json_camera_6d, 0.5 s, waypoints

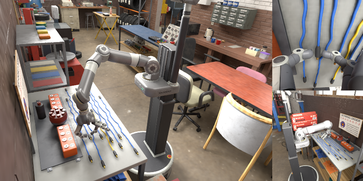R -308 294 1223, 6 90 42, 86 -26 44, 22, tips 0 -24 158, 30 125 157, 0 21 160, -30 125 157. Base. Camera 904, 7 -86 -50
{"arm": {"position": [-0.308, 0.294, 1.223], "rotation": [-0.507, -0.338, 0.793, 0.860, -0.264, 0.437], "gripper": 0.022, "thumb": [0.000, -0.024, 0.158], "index": [0.030, 0.125, 0.157], "middle": [0.000, 0.021, 0.160], "ring": [-0.030, 0.125, 0.157]}, "base": [0.000, 0.000, 0.000]}

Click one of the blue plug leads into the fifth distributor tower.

{"arm": {"position": [-0.313, 0.306, 1.226], "rotation": [-0.507, -0.338, 0.793, 0.860, -0.262, 0.438], "gripper": 0.021, "thumb": [0.000, -0.024, 0.158], "index": [0.030, 0.124, 0.157], "middle": [0.000, 0.021, 0.160], "ring": [-0.030, 0.124, 0.157]}, "base": [0.000, 0.000, 0.001]}
